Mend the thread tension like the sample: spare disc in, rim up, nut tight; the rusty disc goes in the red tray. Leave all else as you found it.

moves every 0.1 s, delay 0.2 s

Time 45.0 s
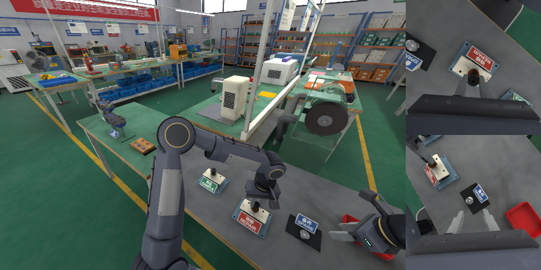C534 R608630303481591538590500544044e586540219 L554643332500600500401500490025e482552325

L499499499500444500500
L499499499500452500500
L499499499500461500510
L499499499500478500500
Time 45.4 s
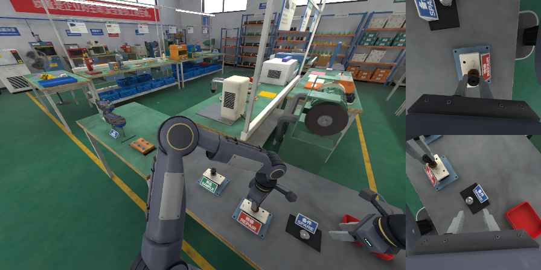C534 R608630303481591538590500544044e586540219 L554643332500600500440500420025e484549320

hold
hold
hold
hold
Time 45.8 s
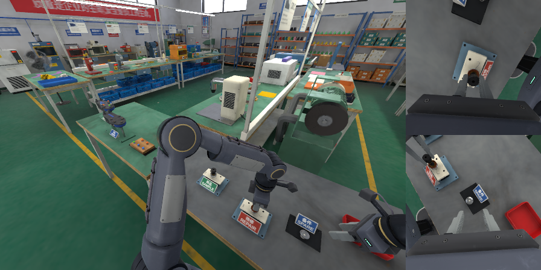C534 R608629303481591538590500544044e586540219 L554643332500600500464500407035e485548319

hold
hold
L499500499500515500500
L499500499500531500500
L499500500500544500500e495507511
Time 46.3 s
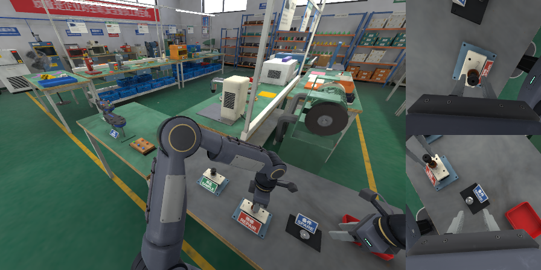C534 R608630303481591538590500544044e586540219 L554643331500600500456500410035e485548320

L500499500500552500500
L500499500500556500500
L499499499500557500500
L499500499500557500500e495510514
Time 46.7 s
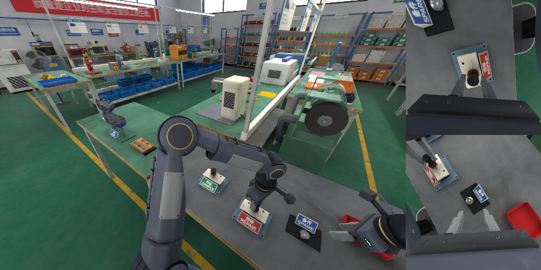C534 R608629303481591538590500544044e586540219 L554642332500600500404500472035e483551324

L499500499499557500500
L499500500499556500500
L500499500500557500500
L500499499500558500500e496512514
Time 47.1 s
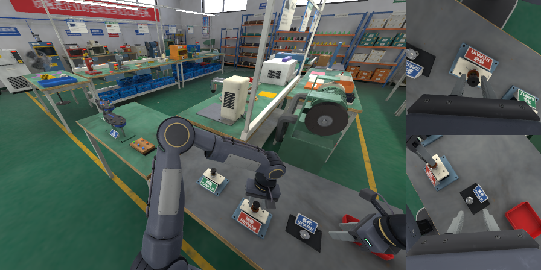C534 R608629303481591538590500544044e586540219 L554643332500600500409500542035e481555329

L499499499500557500500
L499500500500557500500
L499500499500556500500e497514513
L499500499500557500500
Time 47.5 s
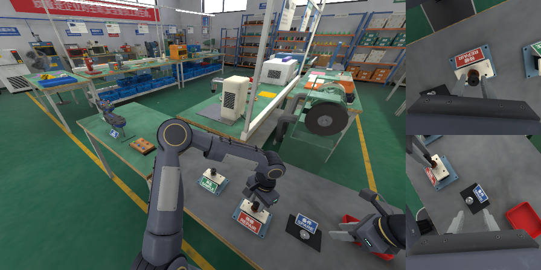C534 R608630303481591538590500544044e586540219 L554643332500600500482500598035e479560334

L499500499500556500500
L500499499500557499500e498516513
L500499500500557500500
L499500500500556500500
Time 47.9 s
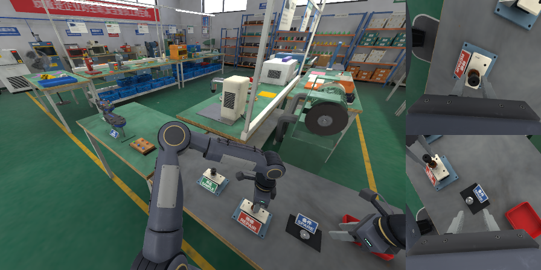C534 R608629303481591538590500544044e586540219 L554642331500600500552500585035e478566340

L499500499500557500500e499517512
L499499499500557500500
L500499499500558500500
L500500499500557499500e500518511
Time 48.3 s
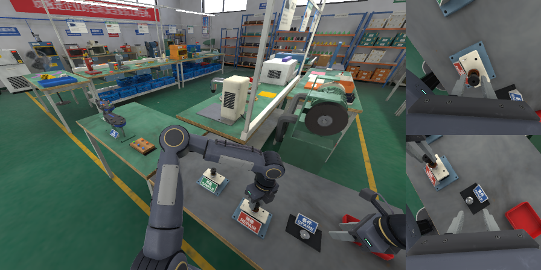C534 R608629303481591538590500544044e586540219 L554642331499600500598501519035e478573344

L499500499500557499500
L499500500500557500500e501519510
L500499499501556500500
L500499499500550500500
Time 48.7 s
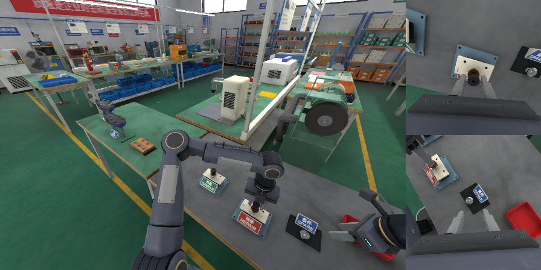C534 R608629303481591538590500544044e586540219 L554642331500600500574500432035e478580348

L499499499500539500500e501513506
L499500499500523500500
hold
hold
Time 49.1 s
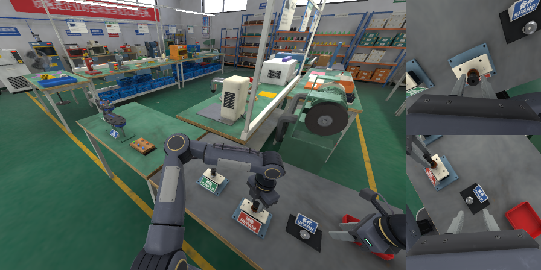C534 R608629303481591538590500544044e586540219 L554642331500600500535500406035e478585351

L500499499500500500482
hold
hold
hold
hold
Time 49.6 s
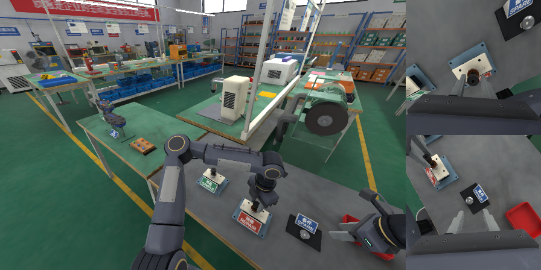C534 R608629303481591538590500544044e586540219 L554642332500600500534500406025e478585351

hold
L499500499500497500492
L499500499500484500500
L499499499500470500500
L499499499500457500500e499489495
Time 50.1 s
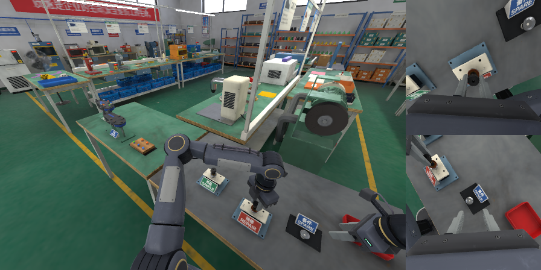C534 R608629303481591538590500544044e586540219 L554642331500600500543500410024e478584350

L499499499500447500500
L499499499500444500500e499485493
L499499499500443500500
L499499499500443500500
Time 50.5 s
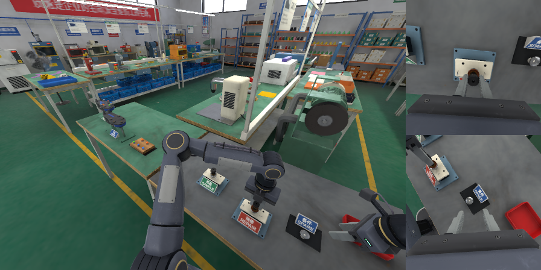C534 R608629303481591538590500544044e586540219 L554643331500600500591500459024e478578347

L499499499500443500500e500485490
L499499499500442500500
L499499499500442500500
L499499499500444500500e501485490
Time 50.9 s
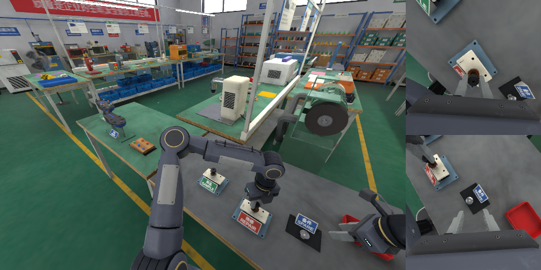C534 R608629303481591538590500544044e586540219 L554642331500600500591500542024e477571343

L499499499500444500500
L499498499500443500500
L499498499500443500500e503487489
L499498499500443500500
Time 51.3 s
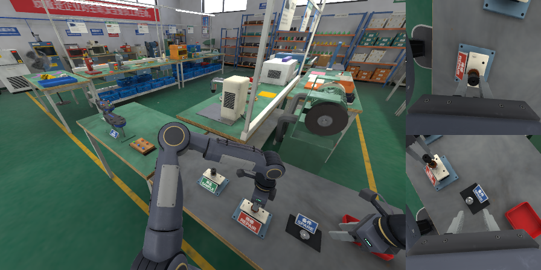C534 R608630303481591538590500544044e586540219 L554643331500600500521500598024e478564338

L499498499500443500500
L499498499500443500500e504489488
L499498499500443500500
L499498499500443500500
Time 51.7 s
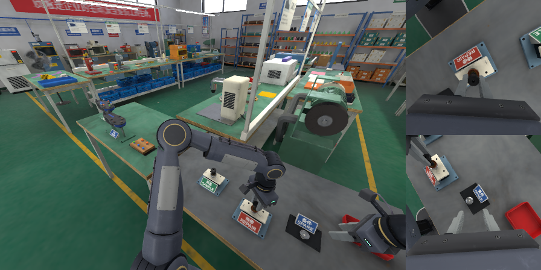C534 R608630303481591538590500544044e586540219 L554643332500600500450500587024e479559333

L499498499500444500500
L499498498500443500500e504491490
L499498498500443500500
L499498498500443500500
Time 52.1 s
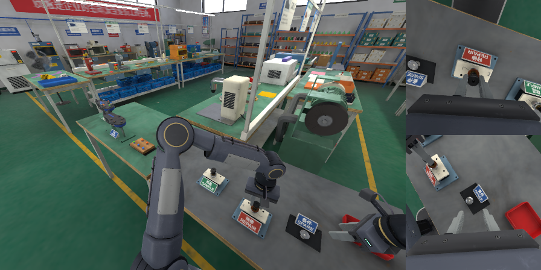C534 R608629303481591538590500544044e586540219 L554642332500600500402500521024e481554327

L499498498500443500500
L499497498500444500500e504494490
L499497498500444500500
L499497499500452500500
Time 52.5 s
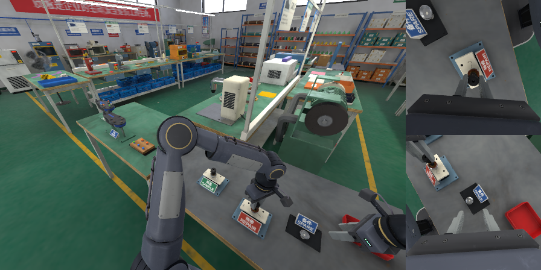C534 R608630303481591538590500544044e586540219 L554642332500600500419500441024e483550323

L499497499500461500500
L500499499500477500500
hold
hold
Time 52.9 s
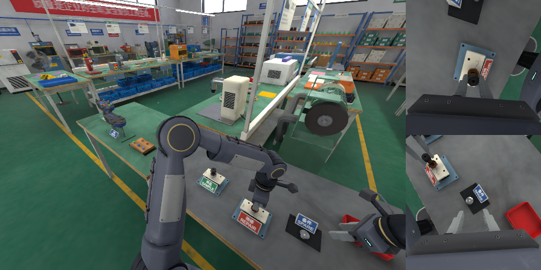C534 R608629303481591538590500544044e586540219 L554642332500600500463500407024e485548319

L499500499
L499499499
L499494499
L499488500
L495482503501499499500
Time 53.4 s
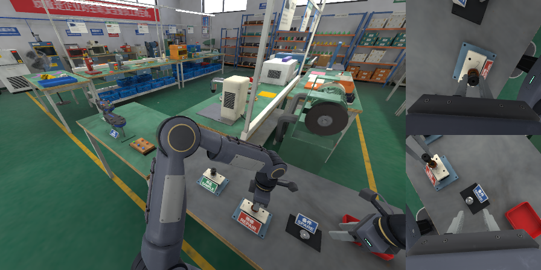C534 R608629303481591538590500544044e586540219 L554641331500600500464500407024e484548319

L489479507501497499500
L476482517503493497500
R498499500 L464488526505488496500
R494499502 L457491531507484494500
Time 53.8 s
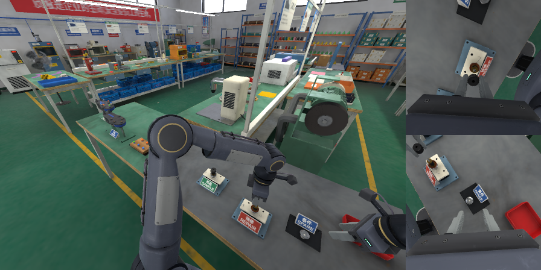C534 R608629303481591538590500544044e586540219 L549633335502600503468503405025e477545315

R488500504500499499500 L455492533509482492500
R477501509501496497500 L454492534509481491500
R466502514501494495497 L454491533508481490500
R457503518501492492500 L455491532507482490500
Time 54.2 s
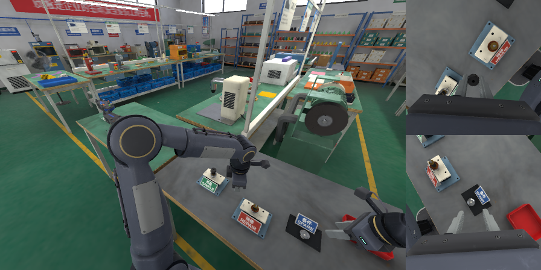C534 R603630306482591538589498546044e585540220 L530630349511598516494516401024e462541304

R451504520501490490500 L456492532507483490500
R448503522502488490500 L461492529506486492500
R447503522502487489500 L467493524504490494500
R448504522501487489500 L478495517502494496500
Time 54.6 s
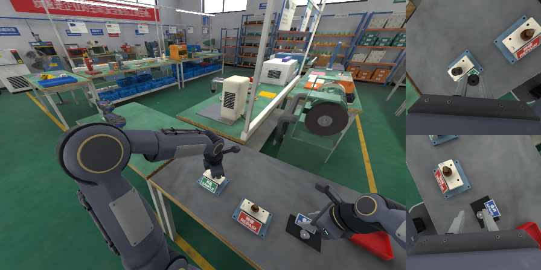C534 R584631314489592537581486558041e580538225 L513627362519594528521524405024e453539293

R450504521500488490500 L486497509501497498500
R455504519500491493500 L494498503
R461504515501493494500 L498499500
R474504510501495496500
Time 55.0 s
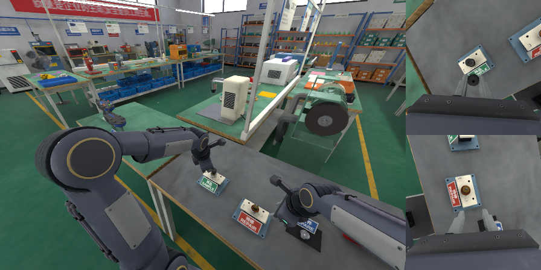C534 R562633323496593537567475570041e571538235 L506626367521593531527525407024e451539291

R484503506
R493501503500499500500
hold
hold
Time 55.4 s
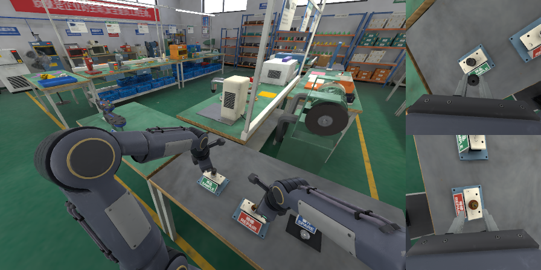C534 R554635326498593537562473573041e566538239 L506626367521593531527525407024e451539291

R500500498
hold
hold
R501499498 L501499499
L502498498
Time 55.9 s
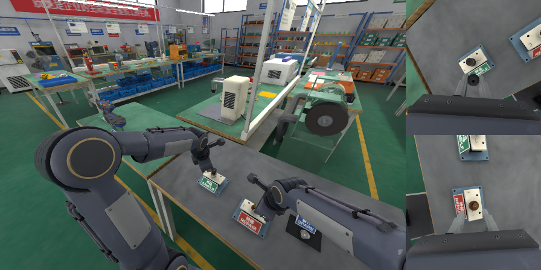C534 R554635326497593537562473573041e566539239 L506626367521593531527525407024e451539291

hold
hold
hold
R500505501
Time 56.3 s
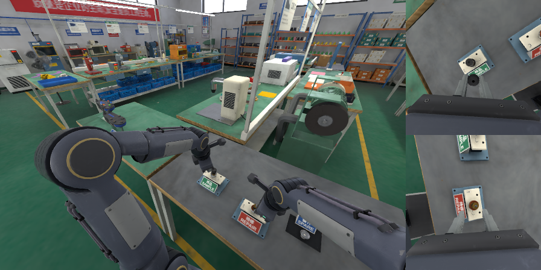C534 R554635326497593537562473573041e566538239 L506625367521593531527525407024e451539291

R500512504
R500519507
R500523509
R500521508
R500516506
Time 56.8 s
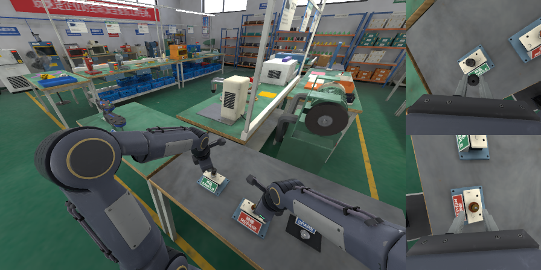C534 R554641329497593537562473573041e565541246 L506625367521593531527525407024e451539291

R500509503
R500505501
hold
hold
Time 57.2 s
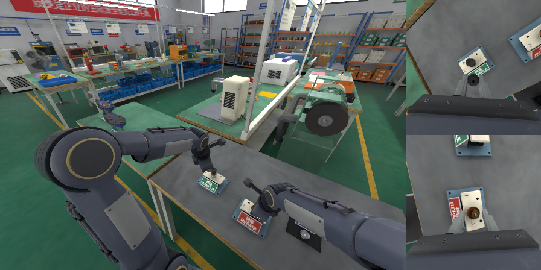C534 R554647331497593537562473573041e564543250 L506625367521593531527525407024e451539291

hold
R500499499500500500481
hold
hold
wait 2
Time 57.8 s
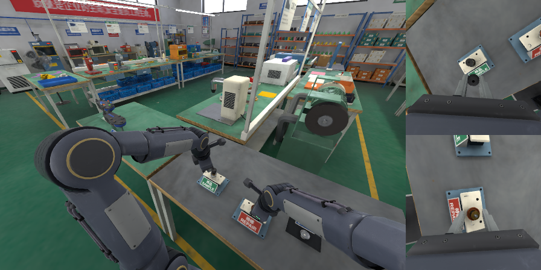C534 R554648332497593537562473573028e564543250 L506625367521593531527525407024e451539291

hold
hold
hold
R500499499501500500506
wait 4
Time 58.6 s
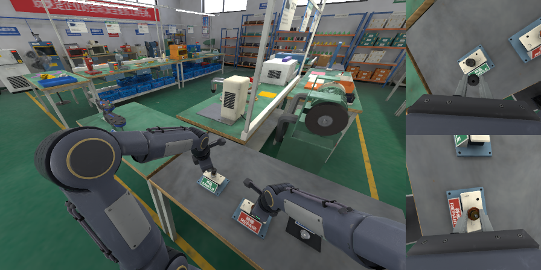C534 R554648331497593537563473573027e564543250 L506625367521593531527525407024e451539291

hold
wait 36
R500500499500500499510
R500500499500500499508
hold
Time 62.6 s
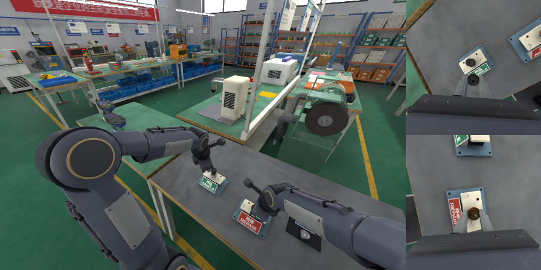C534 R554648331497593537563473573027e564543250 L506625367521593531527525407024e451539291

R500500499501500500500
hold
hold
R501499499500500501500
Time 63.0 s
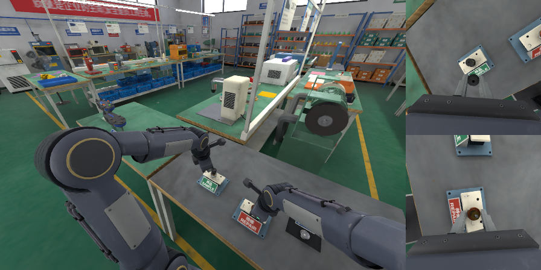C534 R554648332497593537562473573035e564543250 L506625367521593531527525407024e451539291

R500498499499499503500
R500498499497498507500
R500497499496497511497
R501497500495496514500
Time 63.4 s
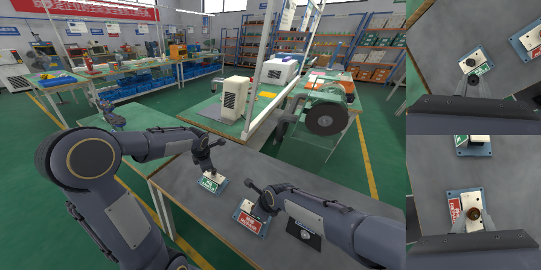C534 R554648332494593535563476574035e567543251 L506625367521593531527525407024e451539291

R500496500494495515500
R500496499495496513500
R500496499497497510500
R499497499499498506500
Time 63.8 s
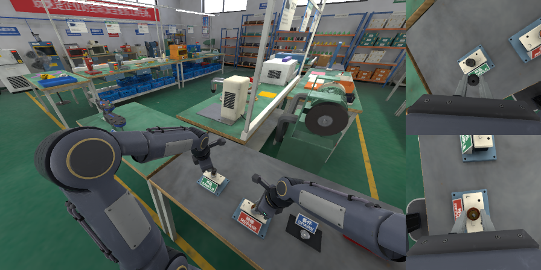C534 R554646332474593527561494579032e580548252 L506625367521593531527525407024e451539291

hold
hold
hold
R500500499500500500480
